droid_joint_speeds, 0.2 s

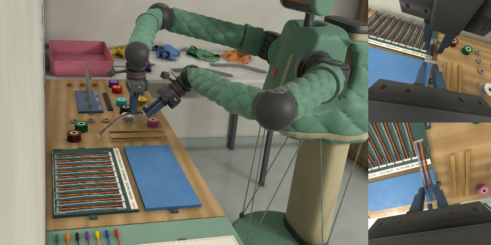R joints 102 13 -100 88 -79 83 -107, 789 135 947, 2 0 -100, 0 -100 0, 26. L joints 94 46 -99 130 38 -85 92, 731 133 934, 76 6 -65, 7 -100 -1, 16. Torso joints 558. Base. Camera 1077 1688 1545, -28 -89 -37, -96 26 9

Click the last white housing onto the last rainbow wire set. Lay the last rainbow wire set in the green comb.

[0.00, 0.00, 0.00, 0.00, 0.00, 0.00, 0.00, 1.00, -0.01, 0.01, 0.01, 0.09, -0.01, -0.07, 0.04, 0.86, 0.000, 0.000, 0.000, 0.00]
